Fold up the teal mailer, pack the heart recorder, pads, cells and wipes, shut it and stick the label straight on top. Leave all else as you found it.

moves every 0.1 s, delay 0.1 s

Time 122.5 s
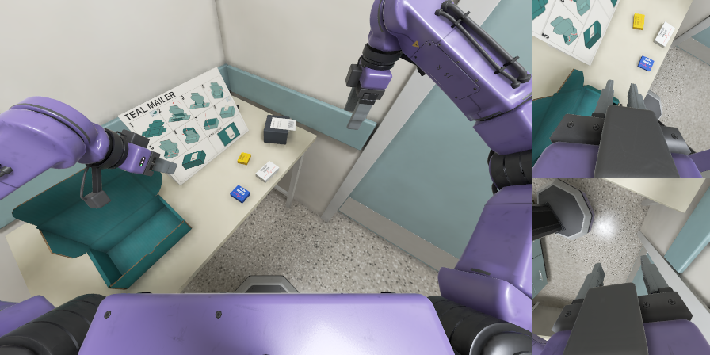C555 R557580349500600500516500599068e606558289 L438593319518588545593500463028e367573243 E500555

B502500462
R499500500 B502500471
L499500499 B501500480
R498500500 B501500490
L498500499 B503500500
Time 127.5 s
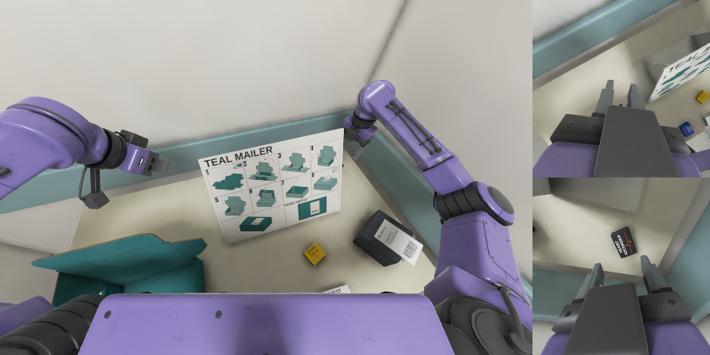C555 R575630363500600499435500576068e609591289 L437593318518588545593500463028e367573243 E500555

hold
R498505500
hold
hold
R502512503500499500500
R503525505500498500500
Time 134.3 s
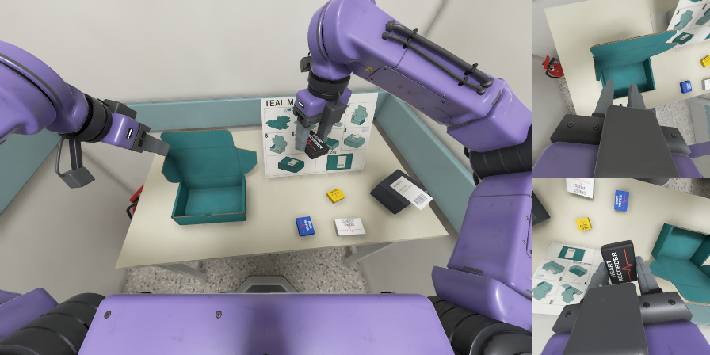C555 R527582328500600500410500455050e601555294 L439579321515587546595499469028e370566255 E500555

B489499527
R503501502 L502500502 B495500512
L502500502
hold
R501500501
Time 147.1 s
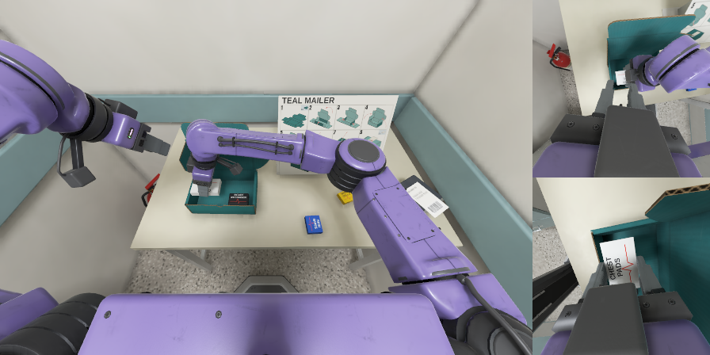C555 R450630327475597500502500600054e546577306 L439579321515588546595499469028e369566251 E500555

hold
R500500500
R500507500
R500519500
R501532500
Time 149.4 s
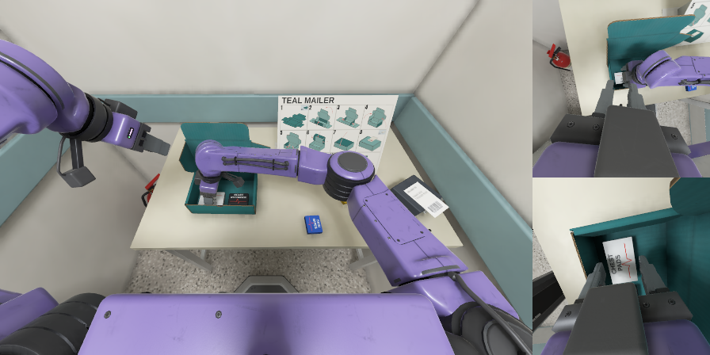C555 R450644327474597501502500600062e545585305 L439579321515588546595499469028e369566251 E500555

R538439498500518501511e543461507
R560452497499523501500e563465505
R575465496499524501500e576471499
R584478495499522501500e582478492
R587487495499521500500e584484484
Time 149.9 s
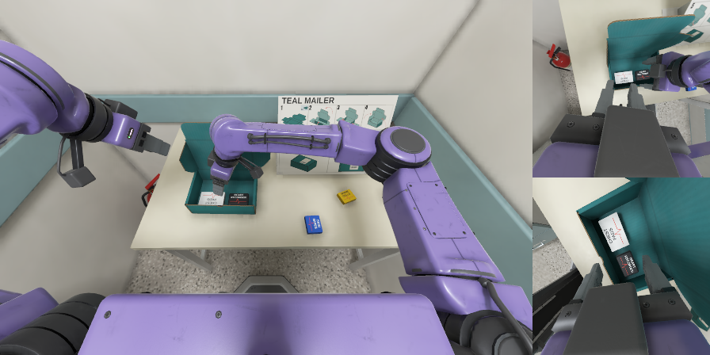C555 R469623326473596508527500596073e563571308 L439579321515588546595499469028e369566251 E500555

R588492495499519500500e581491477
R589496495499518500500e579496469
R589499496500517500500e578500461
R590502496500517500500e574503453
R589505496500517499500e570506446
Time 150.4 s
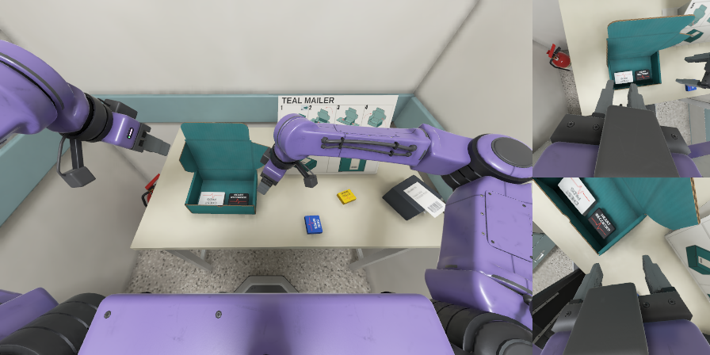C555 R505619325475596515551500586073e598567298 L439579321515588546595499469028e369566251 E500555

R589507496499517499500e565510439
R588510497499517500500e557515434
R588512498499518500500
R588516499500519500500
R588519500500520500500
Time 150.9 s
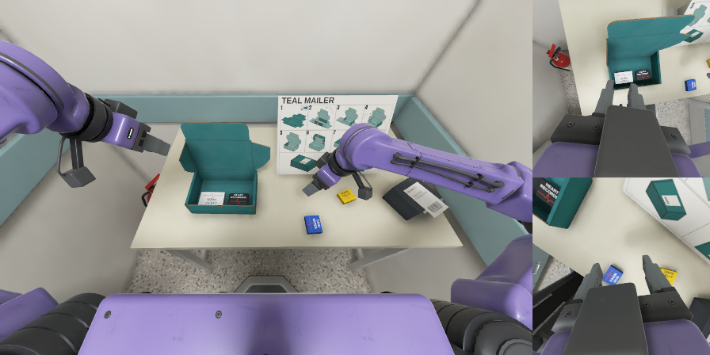C555 R541622324478595521571501571073e624571273 L439579321515588546595499469028e369566251 E500555

R585525502500522500500
R579530503500524500500
R565533505500524499500
R548532506500522499500
R528523505500515499500
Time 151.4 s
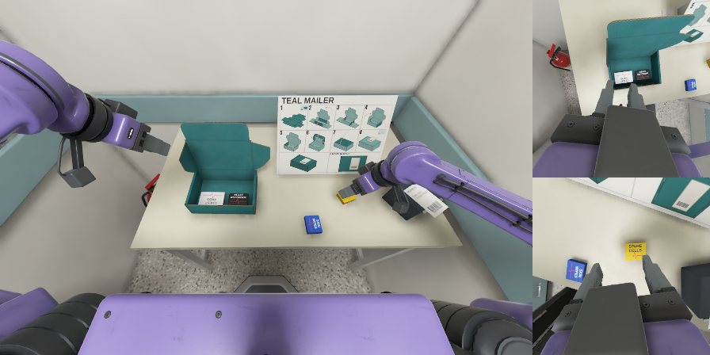C555 R573633325485595527589501545073e634577246 L439579321515588546595499469028e369566251 E500555

hold
hold
hold
hold
R500511503
R499522506
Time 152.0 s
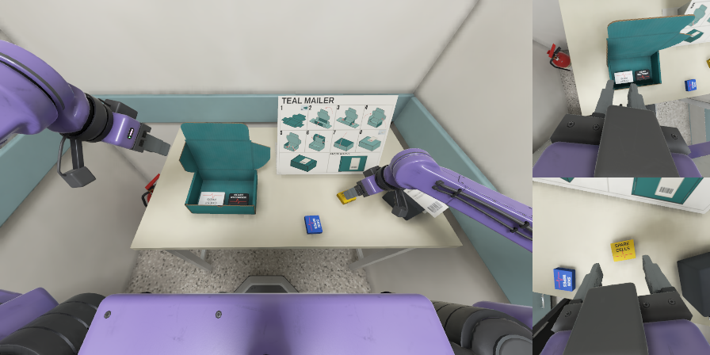C555 R578637326489595528593500536073e634578243 L439579321515588546595499469028e369566251 E500555

R498532508500501500500
R498536509
R498536509501501500500
R499533508
R499523505
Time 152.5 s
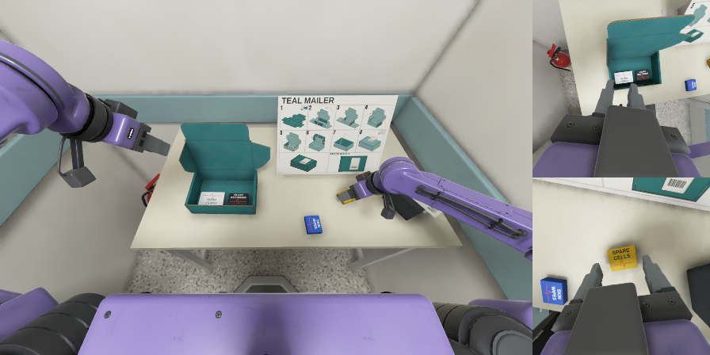C555 R577649329489595528593500536073e634579248 L439579321515588546595500469028e369566251 E500555

hold
hold
R500500500500500500479
R500500500
hold
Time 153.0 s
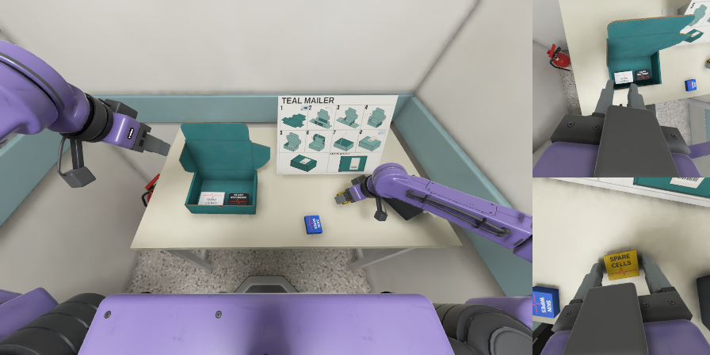C555 R577655330489595529594500535072e633579251 L439579321515588546595500469028e369566251 E500555

hold
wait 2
R500486500
R497471500
R488456501500503500500
R474450501500505500500
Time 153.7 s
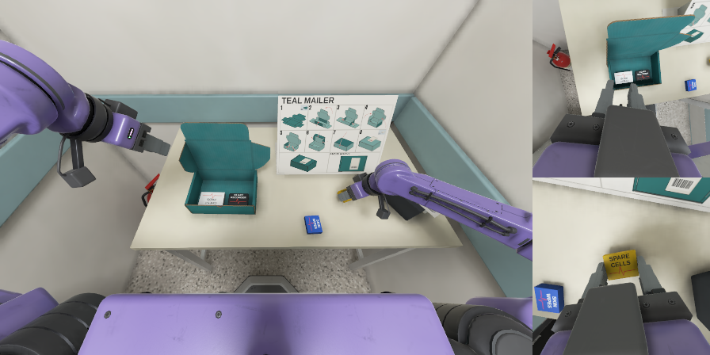C555 R577650330489595529594500535055e633579250 L439579321515588546595500469028e369566251 E500555

R456452502500508500500e493492531
R440458503500508500500e485491547
R429466504500508500500e477488560
R423472505500508500500e467485568
R421477506500507500500
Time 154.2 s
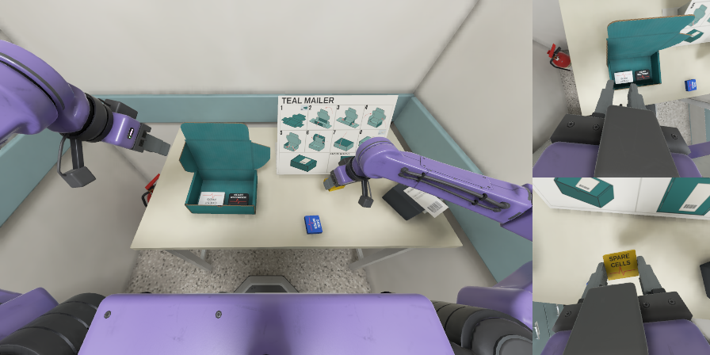C555 R556632332492595530597500525055e629575263 L439579321515588546595500469028e369566251 E500555

R419481505500507500500
R419484505500506500500e441478563
R418487505500506501500e435479556
R418491506500506501500e430482549
R418493506501506501500e425485542
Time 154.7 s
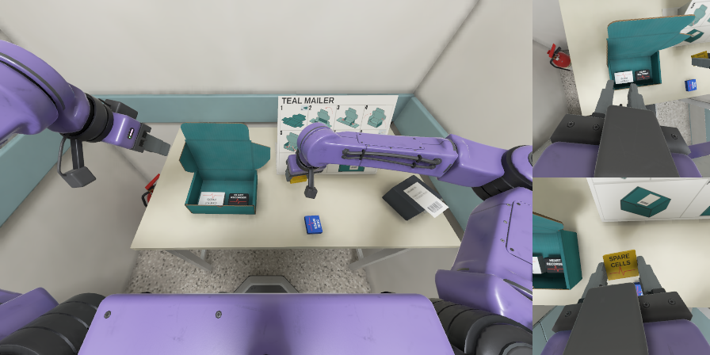C555 R523625334496595530599499516055e608566290 L439579321515588546595500469028e369566251 E500555

R418496507501506501500e421489535
R418500507501507501500e419493527
R420505508500507501500e419499520
R425510508500508501500e421505513
R439516508500508501500
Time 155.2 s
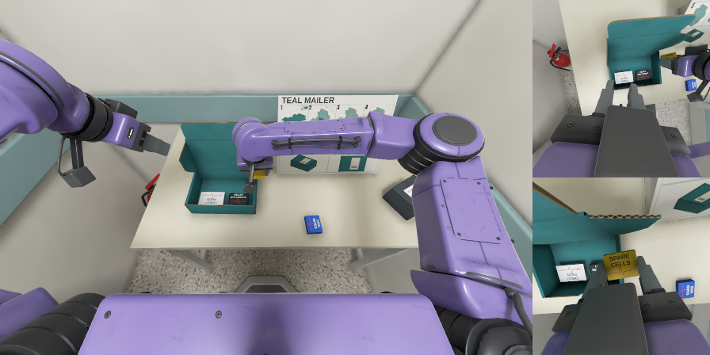C555 R489624337499595531600499506055e575562305 L439579321515588546595500469028e369566251 E500555

R455520507501507501500
R475516505
R489509503501502501500
hold
hold
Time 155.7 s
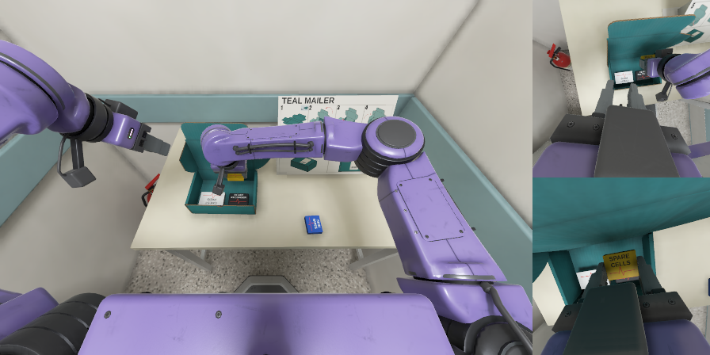C555 R474630339501595531600500499055e556565306 L439579321515588546595499469028e369566251 E500555

hold
hold
hold
R500513503
R501526506e499516502
R500538508e496526503
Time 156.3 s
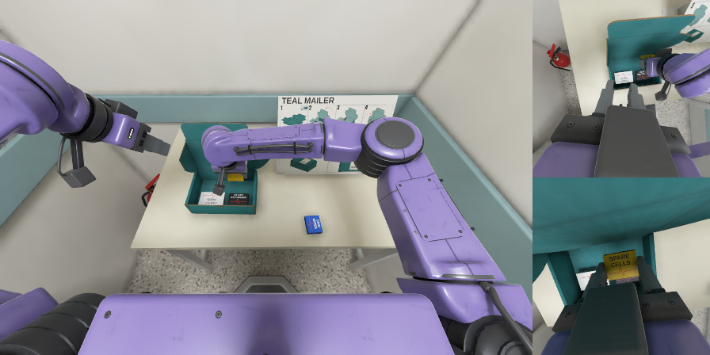C555 R474632340501595531600500499055e555565307 L439579321515588546595499469028e369566251 E500555

R500542509
R500540507
R500535503500500501500
R500530501
R501527500500500500507e497516500
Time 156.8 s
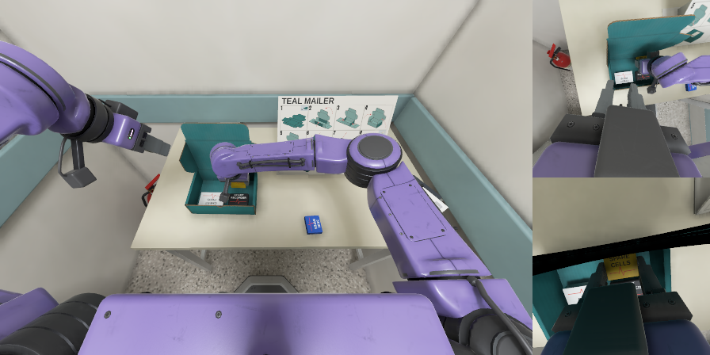C555 R474648342500595531600500499055e554575307 L439579321515588546595499469028e369566251 E500555

R501519500500500500500
hold
hold
R500500500
hold
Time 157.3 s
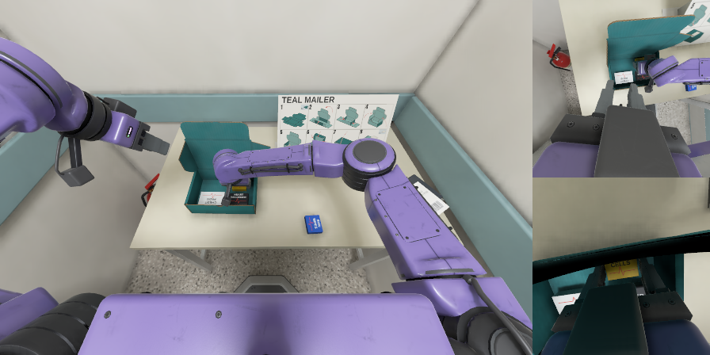C555 R474653342500595531600500498062e553578307 L439578321515588546595499469028e369565251 E500555

hold
hold
R500486500
R500470499e505483500
R501450497e506473500
R503438495e509468499
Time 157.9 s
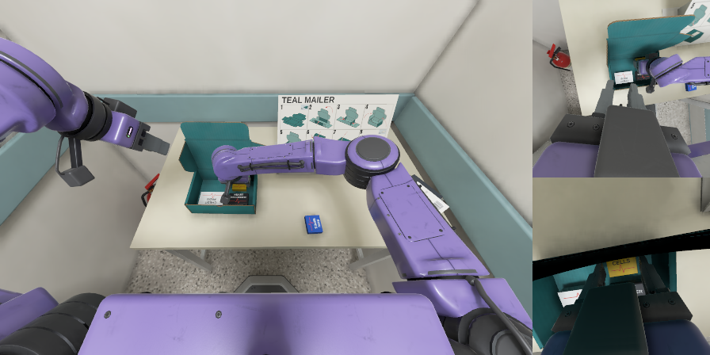C555 R474648342500595531600500499062e553576307 L439578321515588546595499469028e369566251 E500555

R510427496e516461497
R518421498e522459495 L502501499500501500500
R526418502e529457492 L514507497499504500500
R531418504e530460490 L529515495499508501540
R534419506500499500500e530460487 L547524492498514501540
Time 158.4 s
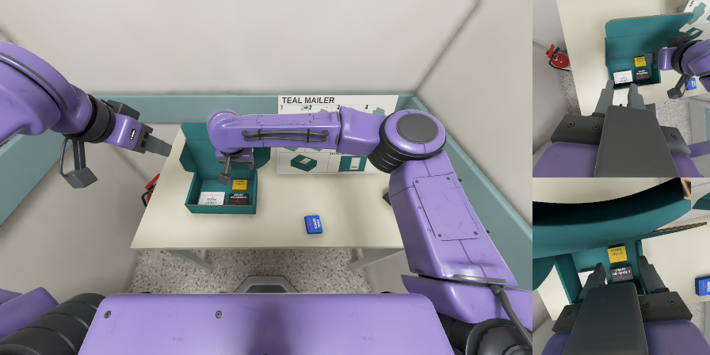C555 R480618342500595531600501499062e561561306 L441580320516588545594499467030e369566251 E500555

R535419506e528465486 L561531489498518501533
R536419506499499499500e525465483 L570535486497521501500
R537419506499499499500e522467482 L575537485497523502500
R538420506e520468480 L577537484497524502500
R539420506500499500500e518470480 L578538484497524502500
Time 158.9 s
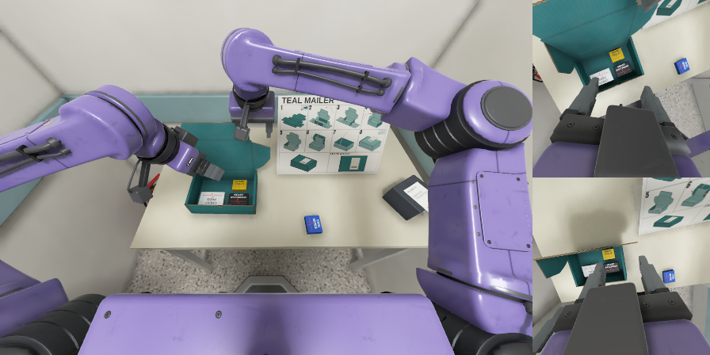C555 R495585344500595531600500500062e572546300 L467593316525590536583500444078e375561265 E500555

R540421506e515471479 L578538484497524502500
R541422505500498500500e511472479 L578538484497525502500
R543423505e508473479 L577539485498526502500
R544424505500498499500e504475479 L576541485498526502500
R547426505500498499500e501476479 L575543485498527502500
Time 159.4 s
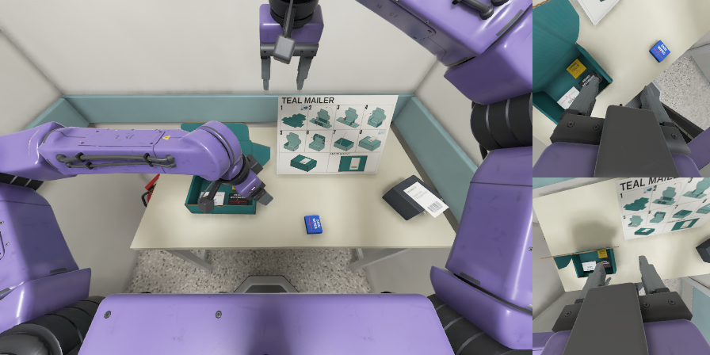C555 R511552346499595531600501502062e578534292 L498609310531592522558500419078e395558290 E500555

R550429505500498500500e498477479 L573546486498528503500
R555433504500497500500e497475476 L569549487499530503500
R560439504500496500500e497475473 L563550489499530503500
R568454503501494499500e509480474 L551546491499527503500
R573474503501493499500e525492480 L538540494500523502500
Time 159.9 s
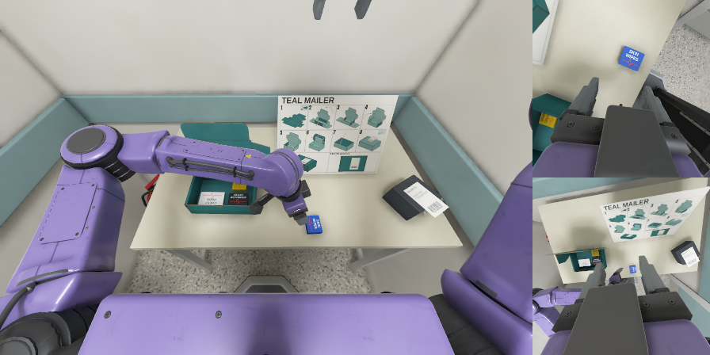C555 R533525348497595530600501507062e578524282 L527628304532595507521500402078e423569305 E500555

R571508504501492500500 L523526497500515501500
R564538506500491500500 L512514499
R550563509500490500500
R537575512500490500500e559550503
R525579518500489500500e546553507
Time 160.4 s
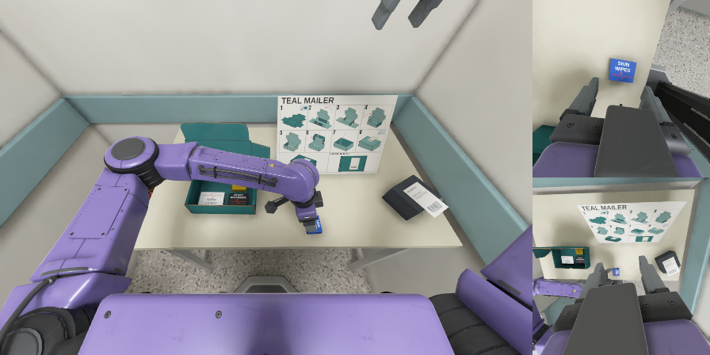C555 R560534351493595530598501519062e596529277 L534637303531595501504500400078e434577308 E500555

R517576526500488500500e531550512
R511559541500486500500e508537521
R506537554500484500500e484523531
R502510555500486499500e466507534
R498492547500489499500
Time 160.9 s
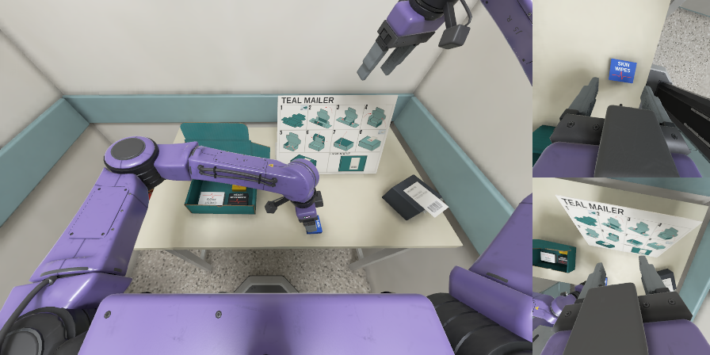C555 R566558365488595528593501538062e607546283 L534637303531595501504500400078e434577308 E500555

R497487530
R497490514501497500500
hold
hold
hold
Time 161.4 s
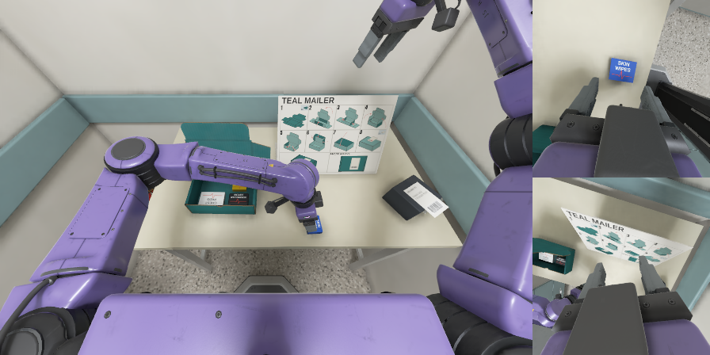C555 R566556375486595527589500545062e596545291 L535637303531595501504500400078e434577308 E500555

hold
hold
hold
R500499499 L500499500
hold
hold
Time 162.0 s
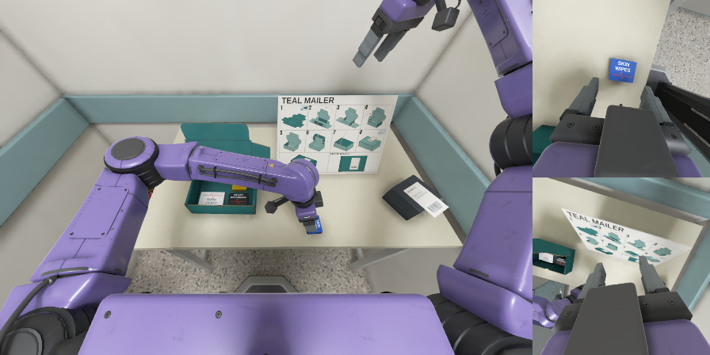C555 R566555375486595527589500545062e596545291 L535637303531595501504500400078e434577308 E500555

L503511500
L508523500
L512533499e515518500
L514536499501499501500e518522499
L514536499
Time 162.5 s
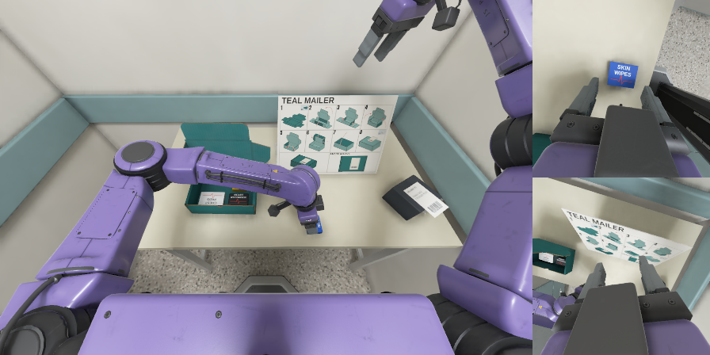C555 R566555375486595527589500545062e596545291 L537644303531595501505499400078e436580308 E500555

L513533499
L509524499
hold
hold
L500500500500500499479
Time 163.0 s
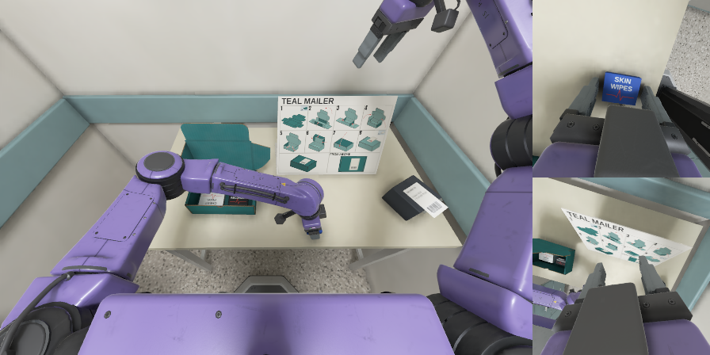C555 R566556375486595527589500545062e596546291 L541655303530595502505500400078e442587307 E500555

hold
hold
hold
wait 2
L500485500500499500500
L498468500500497500500e498483502
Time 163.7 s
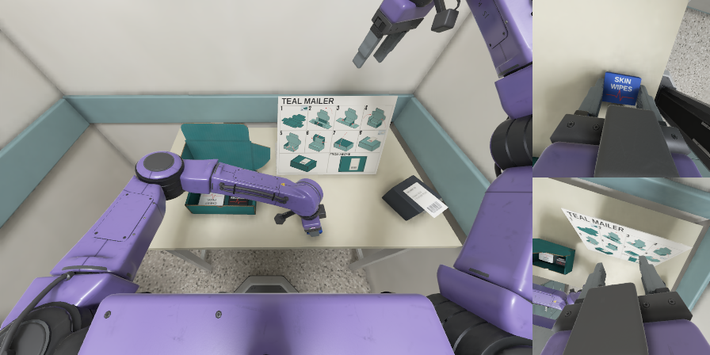C555 R566556375486595527589500545062e596546291 L541655303531595502505500400059e442587307 E500555

L488450504500489500500e486468503
L474442509500480500500e475460501
L455442516500473500500e459453497
L440446521500469500500e445454491
L428454525500468501500e436462485
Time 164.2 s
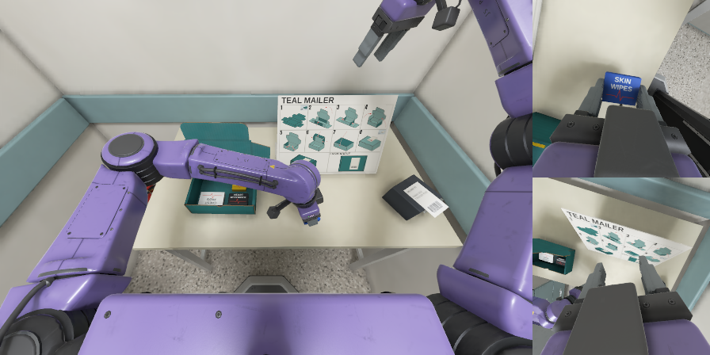C555 R566555375486595527589500545062e595545291 L532634306530595509527500404059e434574308 E500555

L422461528500468500500e432470478
L418469529500468501500e430478472
L416476530499469500500e431483465
L414483531499469501500e435490461
L413488532499469501500e440496458
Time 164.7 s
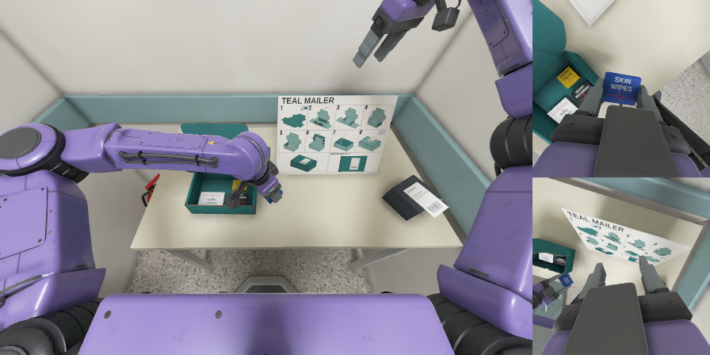C555 R566555375486595527589500545062e596545291 L500620318523595521567500425059e407562299 E500555

L413496533500467501500e446503457
L414503534500465501500e454508459
L416513534500463501500e461512462
L421522533500462501500
L435530528500464500500
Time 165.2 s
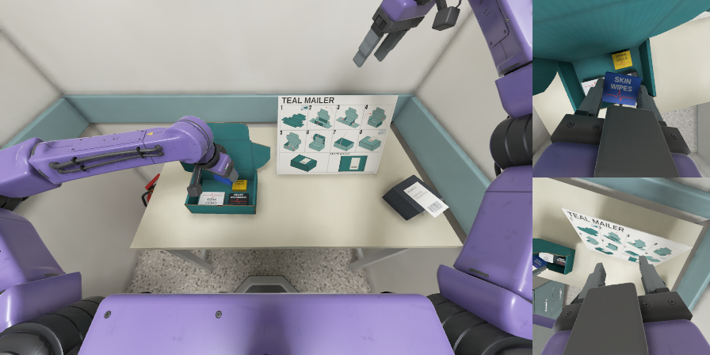C555 R566555375486595527589500545062e596545291 L465620332511595529594500465059e385563282 E500555

L451532522500468501500
R500500500 L470524514500478501500
hold
L495505503
hold
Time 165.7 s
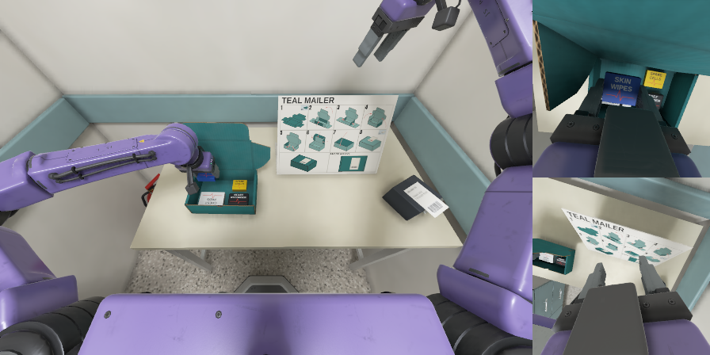C555 R566555375486595527589500545062e596545291 L449630339500595531600500498059e380567276 E500555

hold
hold
L500513503
L500526505
L500539507e502516507
L500543507500500499500
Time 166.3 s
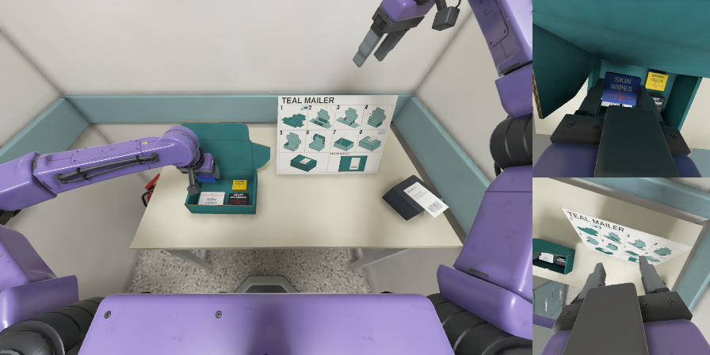C555 R566555375486595528589500545062e596545291 L449633340500595531600501499059e380568277 E500555

L500540506
L500535503
L500530501
L500527500500500500508
L500519500
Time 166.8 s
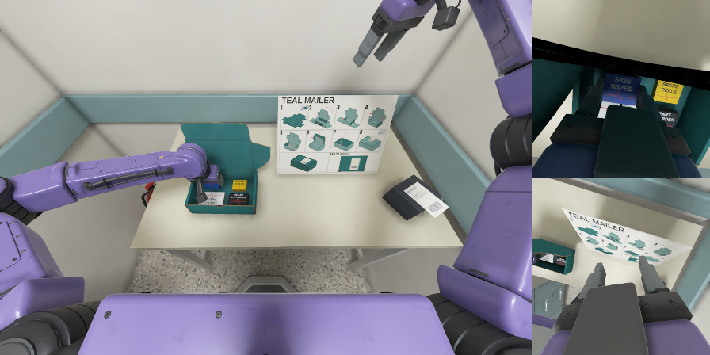C555 R566555375486595527589500545062e596545291 L449649342501595531600500499059e382574280 E500555

hold
hold
hold
hold
hold
L500489500
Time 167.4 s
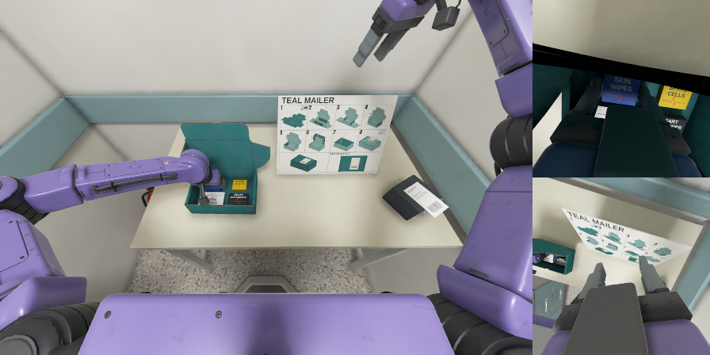C555 R566555375486595527589500545062e596545291 L449654342500595531600500499067e383575281 E500555

L500476499e495494494
L500461498
L500452496501500500500
L502442493503500500500
L503435492506499500471e494480487
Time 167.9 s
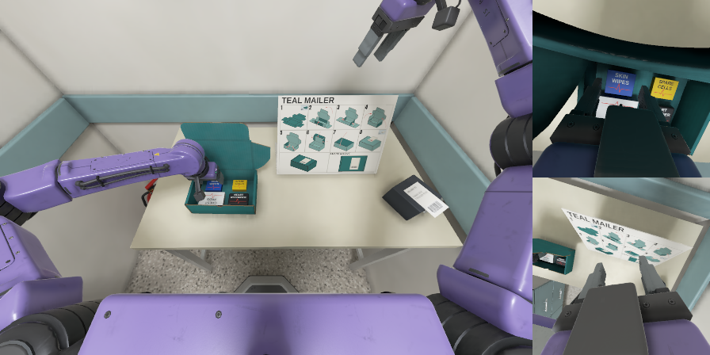C555 R566555375486595527589500545062e596545291 L449641341501595531600500499067e381572279 E500555

L504432494512497500500e493482485
L504436496518495500500
L501446502520495500500
L498458506518495501500
L497474506512497501500
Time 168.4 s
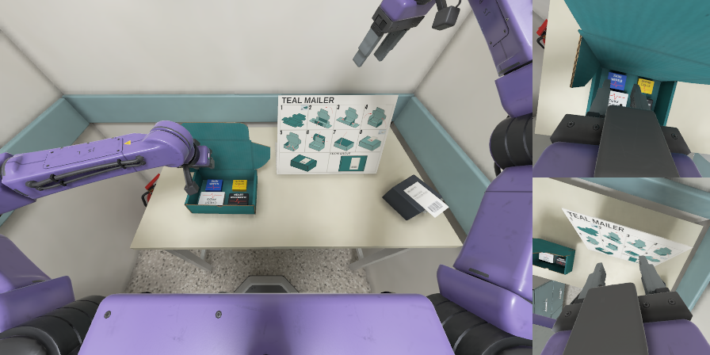C555 R566555375486595527589500545062e595545291 L450616340499587550600499504038e378565273 E500555

hold
hold
hold
hold
B499500500
B490500500
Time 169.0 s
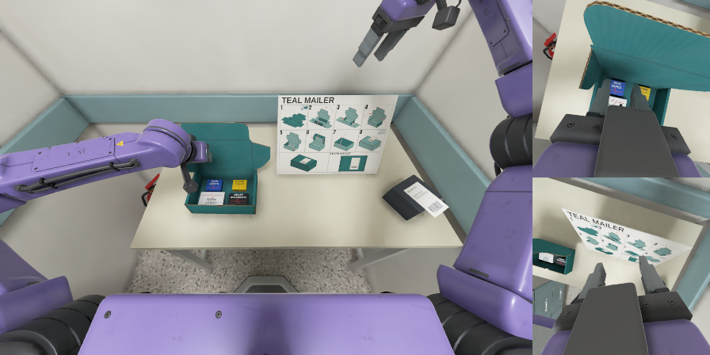C555 R566555375486595527589500545062e596545291 L450611341497582557600500505038e377563271 E500555

L500500500 B475500500
B460500500
B452500500
B452500500
B462500500
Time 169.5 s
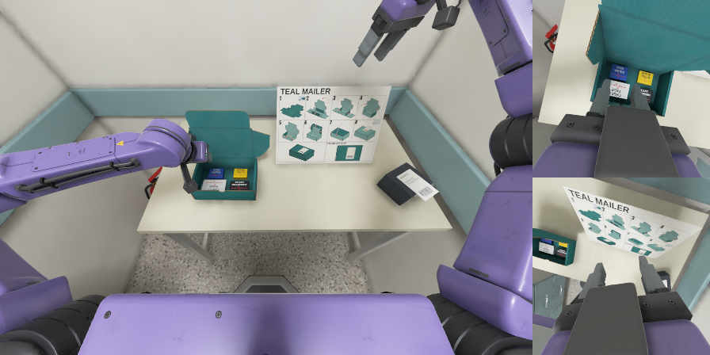C555 R566555375486595528589500545062e595545295 L450611341497582557600500505038e377563274 E500555

B479500501
hold
hold
hold
hold
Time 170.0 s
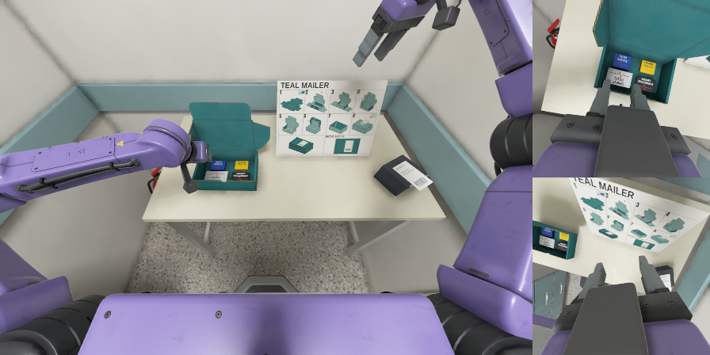C555 R566556375486595527589500545062e596545290 L450611341497583556600500505038e377563270 E500555

hold
hold
hold
R498503501499501500500 L498500503
R491511495496505498500 L489492509500502500500
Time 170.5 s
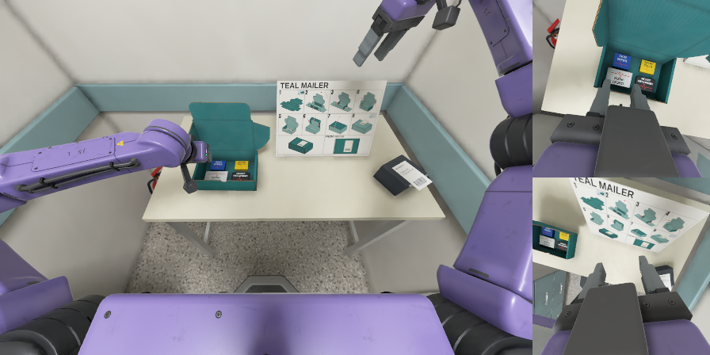C555 R566555375486595527589500545062e596545291 L450611341497583556600500505038e377563271 E500555

R481523487492510496485 L478484518500504500500
R468538480485517494500 L464477532500508500500
R458549476479523493490 L456477542500512500500
R453553476474528494500e467498515 L459485544500516500500
R453551477472531495500e458500518 L469495538500517500500
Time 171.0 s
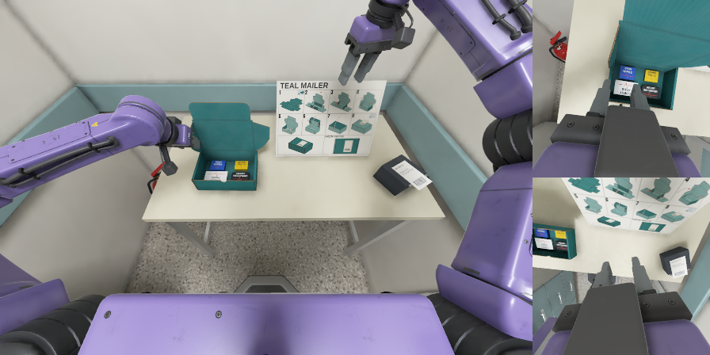C555 R555568369496599512597500526038e593544292 L438604352502583556600500496038e374564267 E500555

R457545480470532497500e451505520 L483501525500514500500
R461539483470533500500e449509520
R463533487470533503500e448517520
R464529490471533506500e451525519
R464524494474533510500e464529516
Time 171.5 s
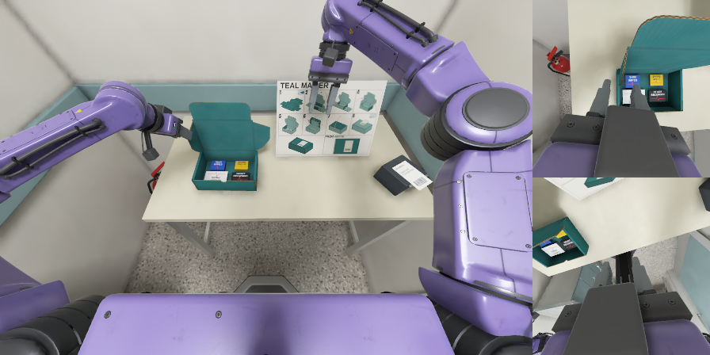C555 R538586362494595471598500479038e574547300 L433604360511583555598500481038e374566265 E500555

R464520497477534513500
R465516500479535516500
R467513503479535519500
R467510506478534521500
R467508510477532523500
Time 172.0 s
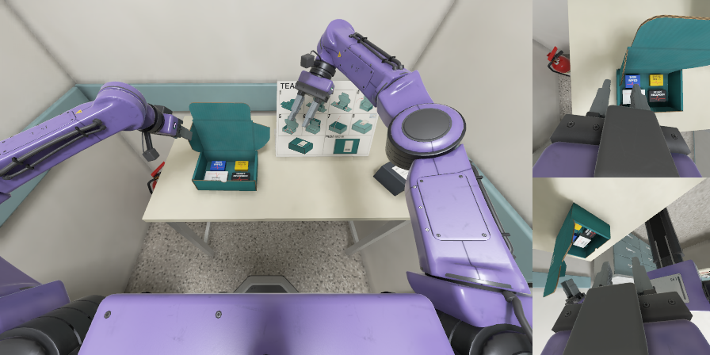C555 R523594361457577453576504435038e566558305 L433604360511583555598500481038e374566265 E500555

R465506513476529524500
R465504516478528525500
R464501518481528527500
R465499520486530528500
R465497522490532529500e544512493
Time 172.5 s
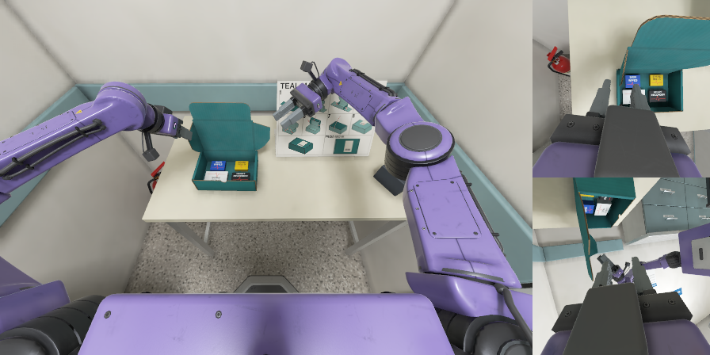C555 R509596366418541461543499410038e572567306 L433604360511583555598500481038e374566265 E500555

R465496524493533529500
R468496523495530526500
R473496521497525521500
R483497514499517514500
hold
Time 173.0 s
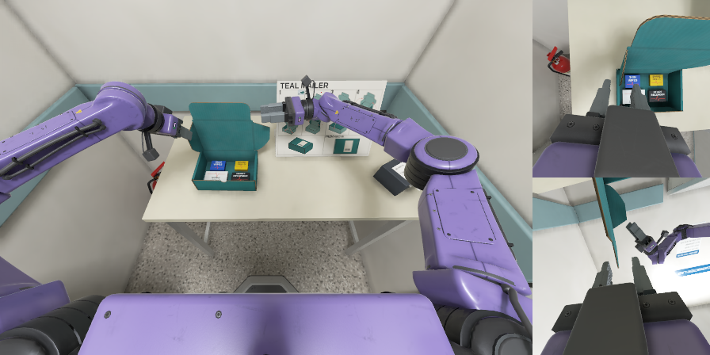C555 R495595375400504496504498400038e585573304 L433604360511583555598500481038e374566265 E500555

hold
hold
hold
hold
R488500502499501500500 L503503503499493500500
R477500505497501500490 L507506507498486500495
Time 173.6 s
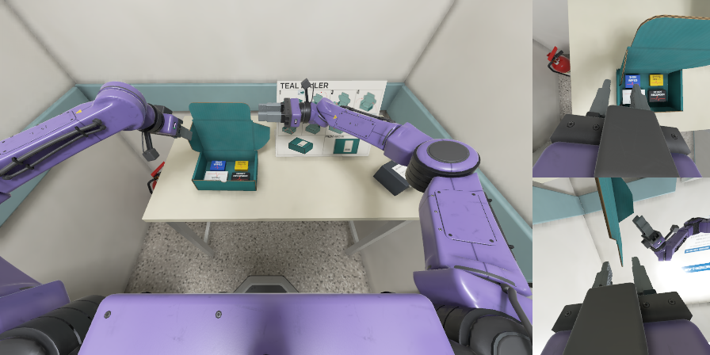C555 R494594377400500501499498400038e587575303 L433604360511583555598500481038e374566265 E500555

R468500505 L511512511497480501500
R467500504 L511516514497479501494e519493530
R476500502 L507522516498484501500
R487499500500500500485 L504523516499491500485
L501518511
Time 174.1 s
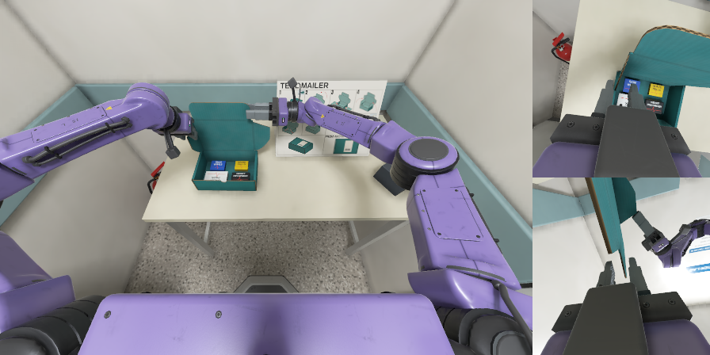C555 R483594378400500502498496400028e579576306 L436609364497585553600500504029e379564274 E500555

hold
hold
R500500500500500500487 L500501500501500500486
hold
R501500500501500500500 L499500500500500500500
